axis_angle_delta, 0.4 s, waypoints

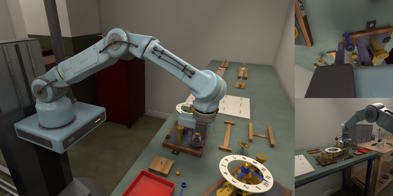R 723 8 73, 0 -1 -100, -100 1 0, 28. Base. Camera 781 -530 461, -39 83 -41, 91 42 0

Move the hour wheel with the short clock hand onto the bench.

position: 1.5 -4.5 -5.3; rotation: -0.38 0.06 0.92 0.5; gripper: 0.0
